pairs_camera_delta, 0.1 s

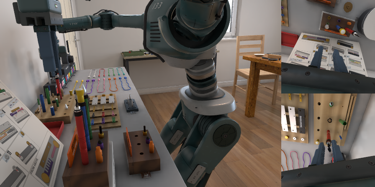R -393 -95 983, 5 95 31, -86 20 -47, 20. L -177 -59 419, 3 95 31, 16 30 -94, 27. Base. Camera 354, -5 -95 -30

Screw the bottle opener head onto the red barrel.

R: position x=+0 y=+1 z=+1 rotation rx=-1.5 ry=-28.3 rz=-9.6 | L: position x=+0 y=+0 z=+0 | base forward=+0 left=+0 turn_left=+0.0
